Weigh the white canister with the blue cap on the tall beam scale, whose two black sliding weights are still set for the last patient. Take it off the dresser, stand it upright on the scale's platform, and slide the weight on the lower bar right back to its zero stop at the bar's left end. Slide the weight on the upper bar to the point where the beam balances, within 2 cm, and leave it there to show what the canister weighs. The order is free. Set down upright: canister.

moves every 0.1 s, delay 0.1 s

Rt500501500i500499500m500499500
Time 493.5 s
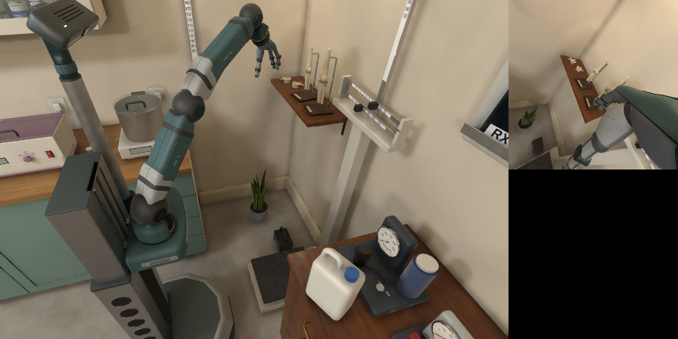C541 R513600518500600500563500577096t515488623i521606624m504606625e451598436

R501501496t500512501i500488501m500488500
R502503489499500499500t500511501i500487501
R505505479498500498500t500514501i500487501m500488500
R508508469497500498500t500512500i500488500m500488500
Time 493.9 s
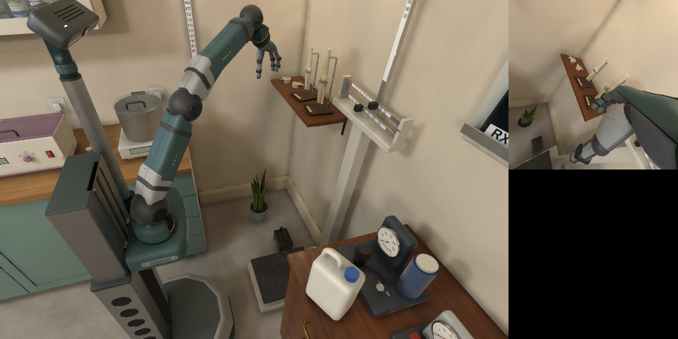C541 R513601515500600499563500577081t515498624i521594625m504596625e450596433

R510511460496500497500t500513500i500489500m500488500
R512513452496500497500t500512500i500490500m500488500
R512514448495501497500t500501500i500501500m500499500
R513514447495501497500t500510499i500494499m500497499
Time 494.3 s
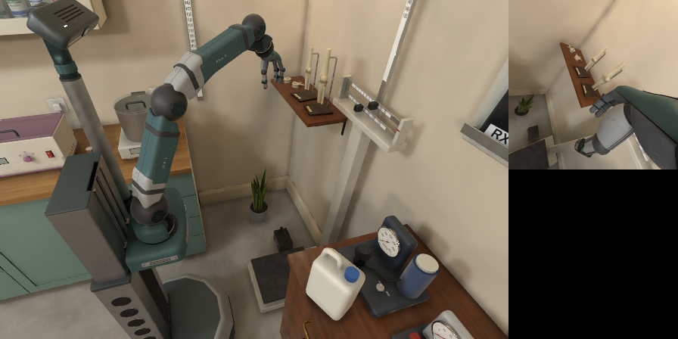C541 R518606498504600494564502577054t515512624i521581626m504582625e443587420

R514515447494501497500t500503500i500495500m500495500
R514515447494501497500i500495500m500495500
R515514447494502497500t500501500i500498500m500496500
R515514447494502498500t501513498i500492499m500497499
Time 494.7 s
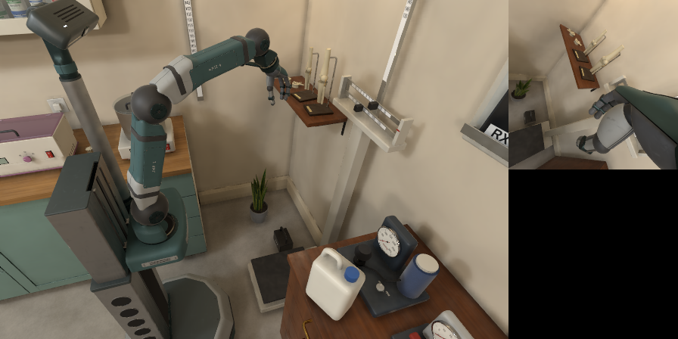C541 R523612476509599486565505576047t515516624i521577626m504578625e435582408

R514515447494502498500t500501500i500498500m500499500
R515515447494503498500t501509499i500494499m500496500
R515515446494503498500t499494501i500504501m500500501
R515514446494503498500i500504500
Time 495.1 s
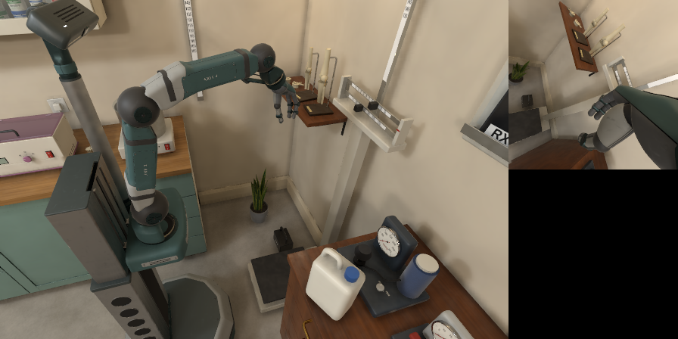C541 R529619454511597478568509573036t516523624i521572625m504576625e430580401

R514515446494503499500
R514515446494503499500t500497500m500501500
R515515445494504500500
R515514445494504500500
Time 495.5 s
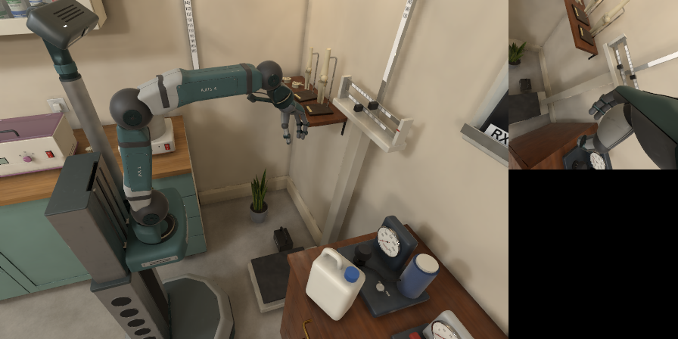C541 R534625432511595470571513569044t515517624i521577625m504577626e427580398

R515515445494503500500
R514515446494503500500
R515515446494503500500
R515515445494503500500
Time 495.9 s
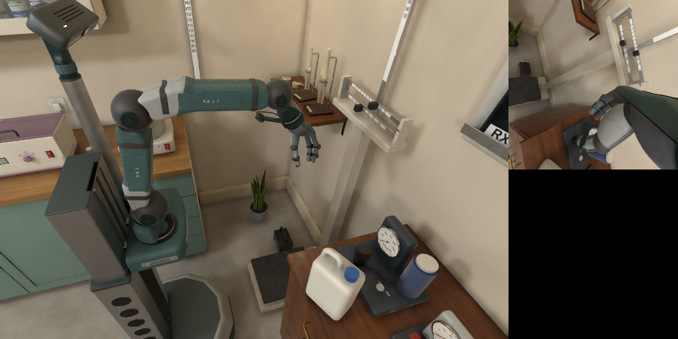C541 R540631410509592462575519564045t515517624i521577625m504577625e428580396

R514515445494503500500
R514515445495503501500
R514516446495503501500
R515516446494502501500
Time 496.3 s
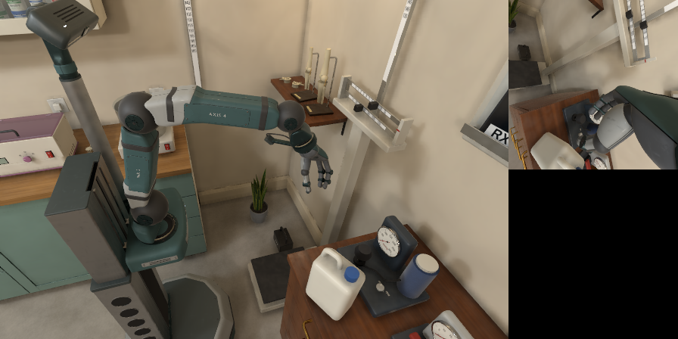C541 R546638388506589454577525559045t515517624i521577625m504577625e433581394

R514519447494500502500
R512524449494499502500
R510529457494497502500
R508531468494495502500
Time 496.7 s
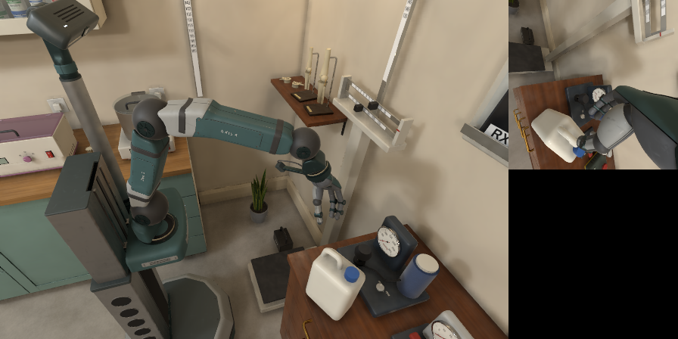C541 R552647367504585447576531556045t515517624i521577625m504577625e442583391

R505528480495494502500
R502521491497495501500
R499513497498497500500
R499505499
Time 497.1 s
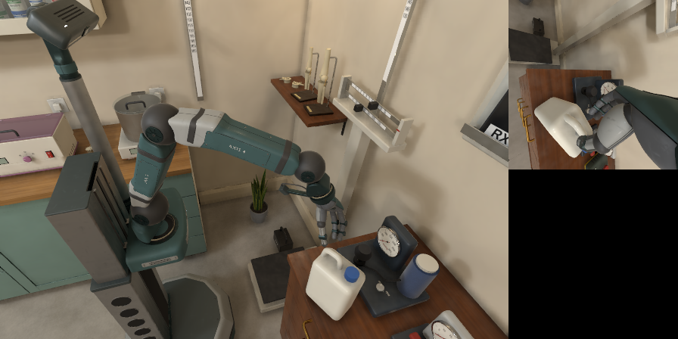C541 R553657360506582443571537560045t515517624i521577625m504577625e447585388

R500502500
hold
R500500500
hold
Rt500502500i500499500m500498500
R501503498t500505500i500496500m500495500
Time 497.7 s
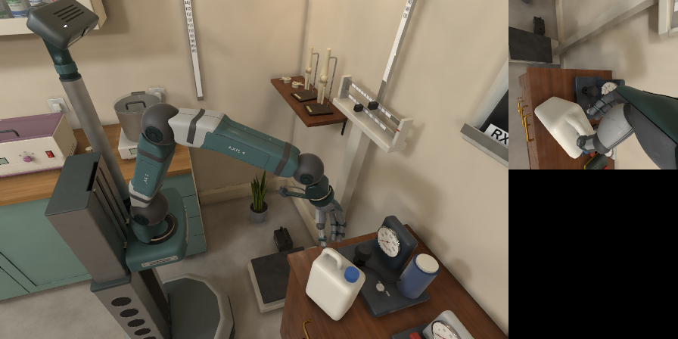C541 R553658360507581442571537560045t515517624i521577625m504577625e447585388

R501507494t500505500m500495500
R501510491500501501500t500505500i500496500m500495500
R501512489500502501500t500504500i500496500m500495500
R502514489t500504500i500496500m500495500
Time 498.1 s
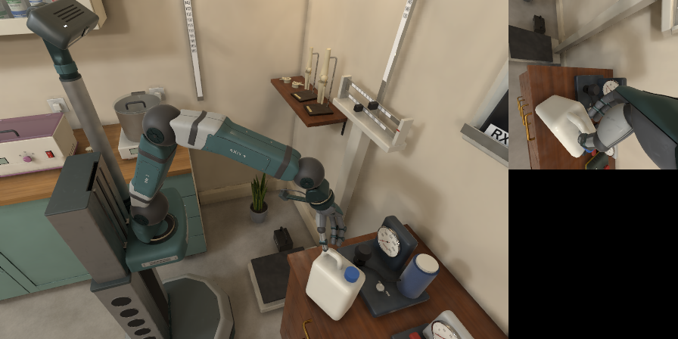C541 R554660357506581442571537559036t515522624i521573625m504572625e449585387

R501514490500502500500t500504500i500496500m500495500
R501512491t500504500i500496500m500495500
R500511492500501500500t500504500i500496500m500495500
R500508494500501500500t500504500i500496500m500495500
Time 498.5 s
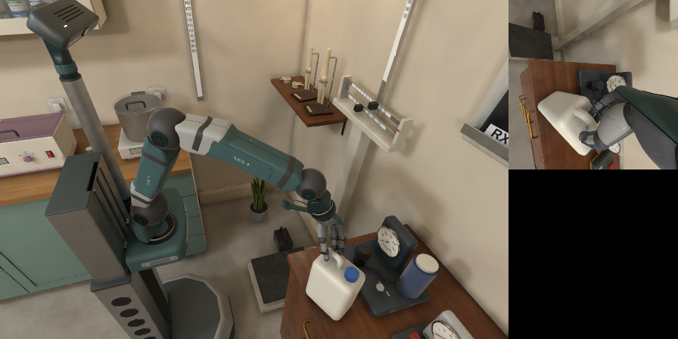C541 R554666353504581442573538557026t515526624i521568625m504566626e451586386

Rt500504500i500496500m500497500
Rt500504500i500497501m500499500
Rt500504500i500497500m500499499
Rt500504500i500496500
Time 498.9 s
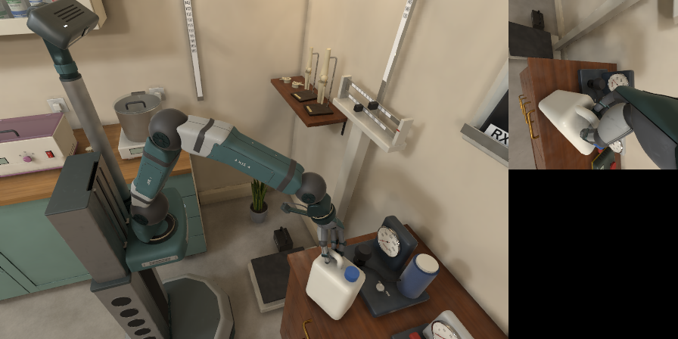C541 R554668353504581442573538557018t515530624i521563625m504564626e452587385

Rt500504500i500495500
Rt500504500m499499500
Rt500504500i500495500
Rt499504500i500495500m500499500
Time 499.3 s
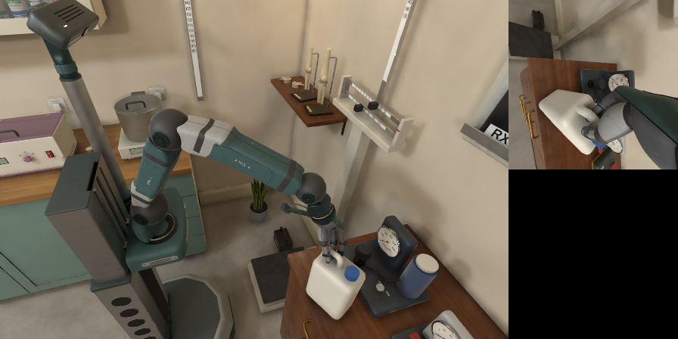C541 R554668353504581442573538557012t516535624i521558625m505565625e452587385

Rt499504500i500495500m500499500
Rt500504500i500499500
Rt500505500
Rt501505498i500494498m500498499
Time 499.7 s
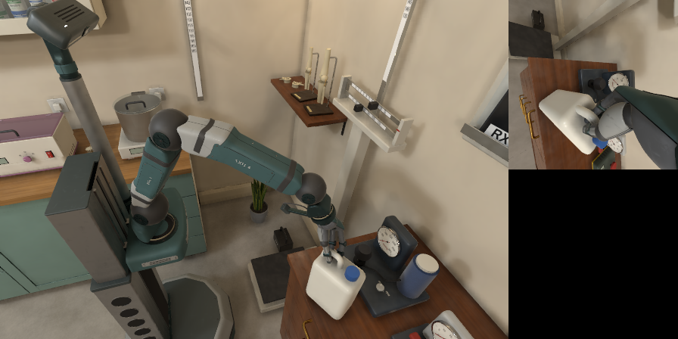C541 R554668352503581442573538557006t515539625i521555626m505565625e452587385

R502499495t502517492i499485494m500493497
R507497490500501500500t504528484i498478489m500488495
R512494485500502499500t504531482i498477488m500487495
R515490482500503499500t504530483i498479489
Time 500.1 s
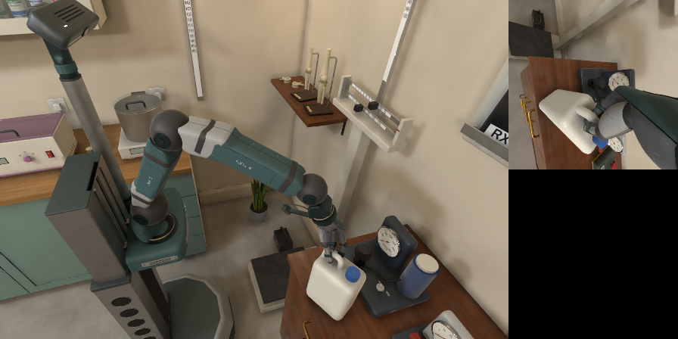C541 R555668351503581442573538557001t516543623i521552625m505565625e453587385

R513481483t504529484
R508472487
R504460493499501499500
R499451499
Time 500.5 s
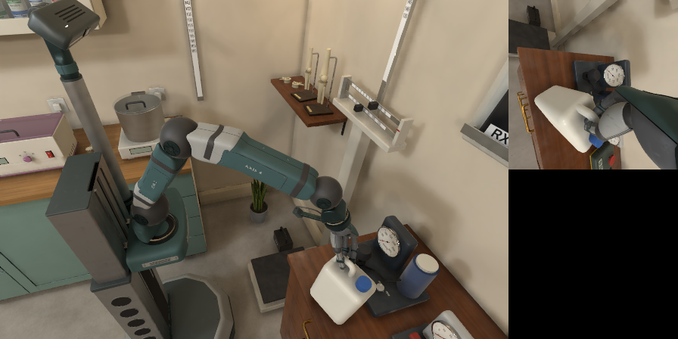C541 R561664345501581442575538555000t515543623i521552625m506563624e458590382

R498456500
R498469500
R499482500
hold
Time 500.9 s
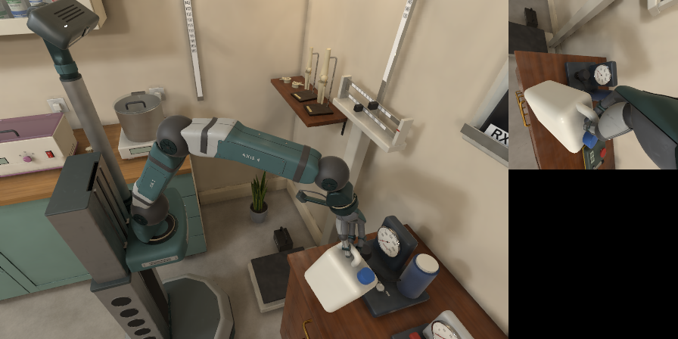C541 R561649345501581442575538554000t517543623i521552625m506562624e456589383

hold
R497494501500500500500
R496493507500499500500
R495493515500497500500
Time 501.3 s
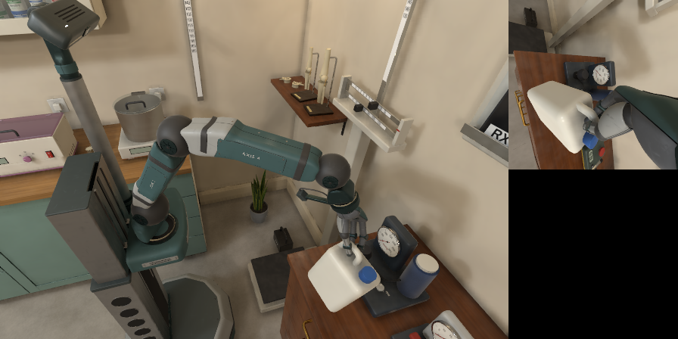C541 R561648345501581442575538554000t517543623i521552625m505562624e456589383

R492493527500495500500
R490494537500494500500
R487494548500492500500
R486494555500490500500
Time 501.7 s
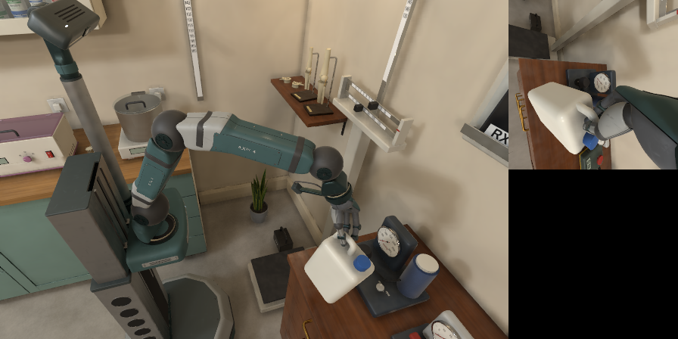C541 R559648354505581442572538559000t517543623i521552625m505561624e452587386

R485494558500489500500
R485493559500489500500
R485493558500489500500
R486493558500489500500
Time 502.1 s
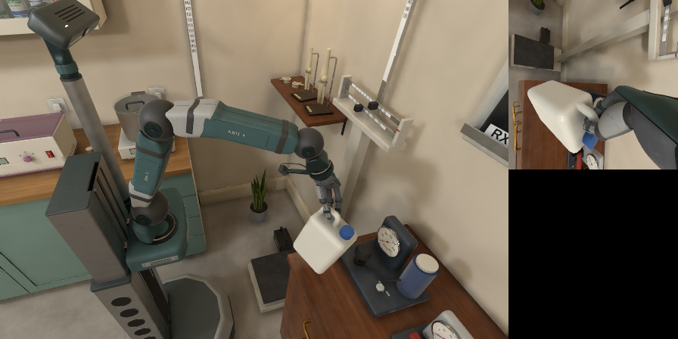C541 R554648377514581443562538569000t517543623i521552625m505562624e443583392

R486494559500488500500
R485495559500488500500
R485498559500488500500
R486502559500487500500
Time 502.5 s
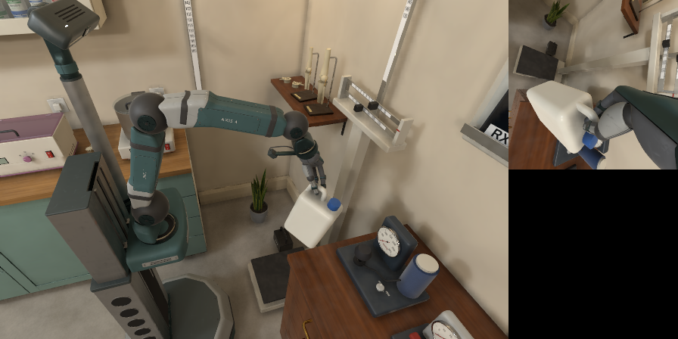C541 R549648400524581446549538579000t517543623i521552625m505562624e438582396

R487510557500488501500
R488518553500489501500
R489527548500490500500
R491534543500491500500
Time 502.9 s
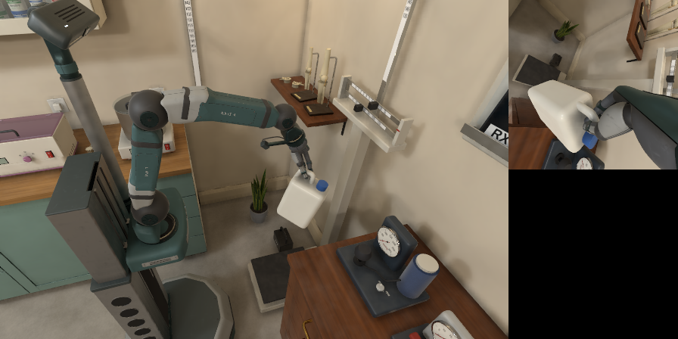C541 R545654423532581451534538586000t517543623i521552625m505562624e437582399

R493541536500493500500
R495546529500494500500
R497549522500496500500
R498551516500497500500
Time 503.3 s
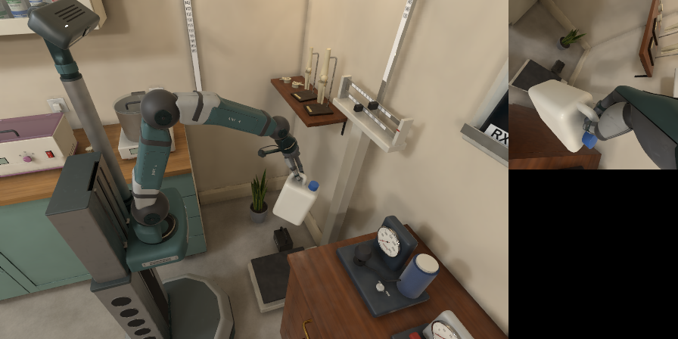C541 R543672438538581455525538589000t518543623i521552625m505562624e443584404

R499553513500498500500
R499552511500498500500
R499552510
R499552510500498499500
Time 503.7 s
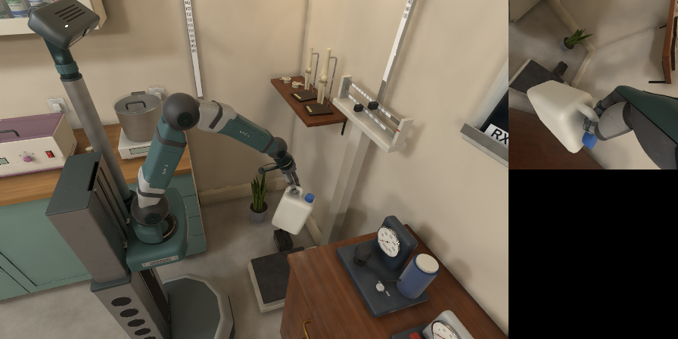C541 R543696443539581457521538590000t518543623i521552625m505561624e454589410

R500552510
R500552510500498500500
R499552510
R499552510500499500500
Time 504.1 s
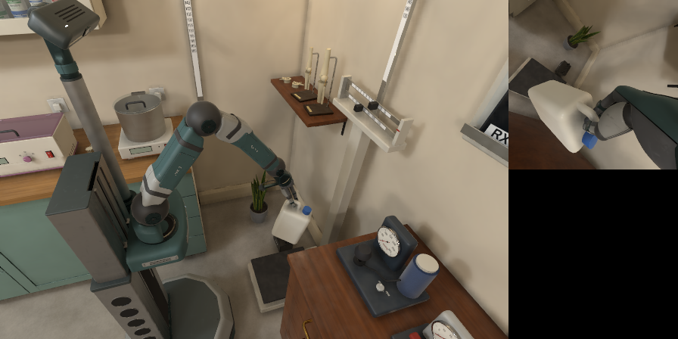C541 R544720447540581458519538591000t518543623i521552625m505561624e467599417

R499552510501499499500
R499552510500498499500
R500552510500498500500
R500552510
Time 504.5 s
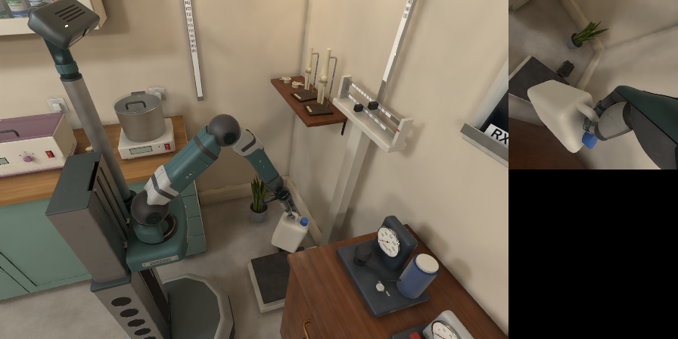C541 R544744451542581459517537591000t518543623i521552625m505561624e479613425

R499553510500499500500
R499553510500498500500
R499552510
R499552510501498499500
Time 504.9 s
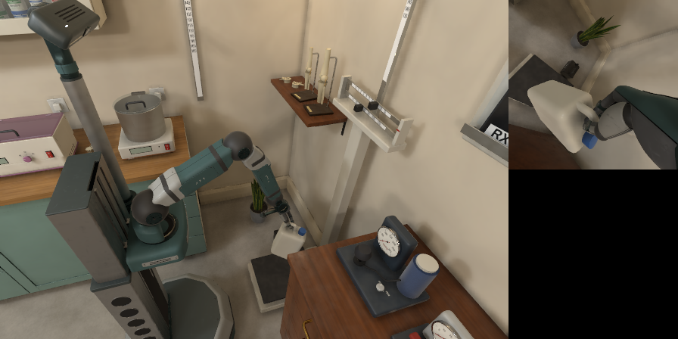C541 R545768455542581460515538591000t518543623i521553625m505561624e488633431

R499552510
R499552510500498500500
R499552510
R499553510500499500500
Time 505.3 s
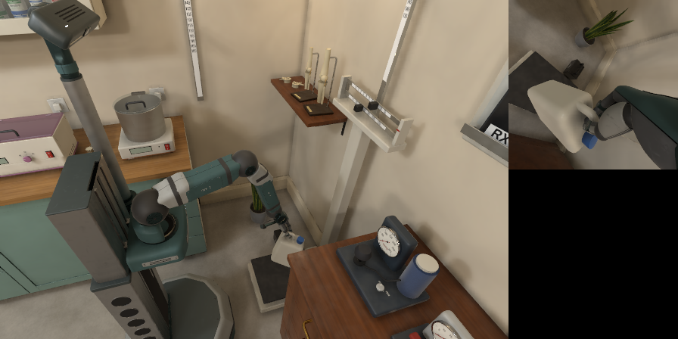C541 R546792459543581461513538592000t518543623i521553625m505561624e492655436

R499552510500499500500
R499550510
R498544509501499499500
R498536507501498499500
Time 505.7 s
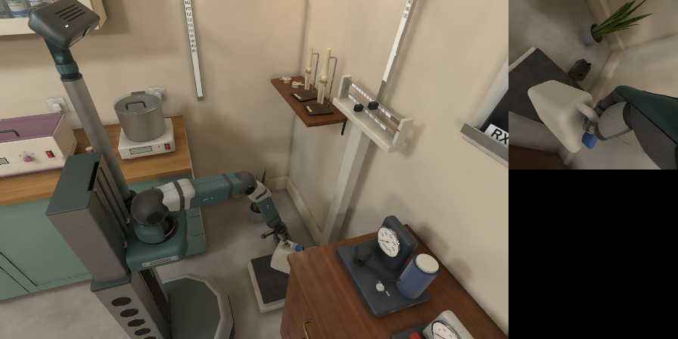C541 R547815462543581461511538592000t518543623i521553625m505561624e490681437

R499525506
R499515504
R499504503
hold
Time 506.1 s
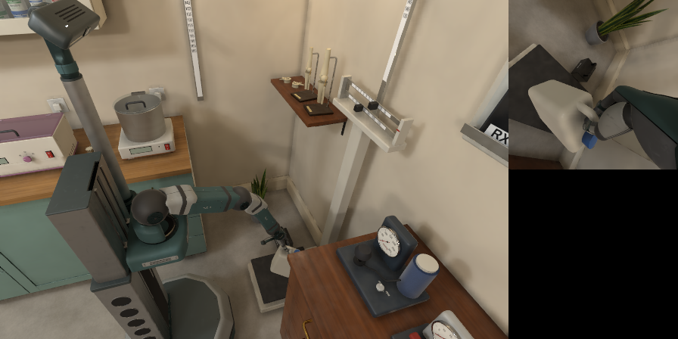C541 R547829465545581462510537592000t518543623i521553625m505561624e485698435

R499494501500500500500
hold
hold
hold
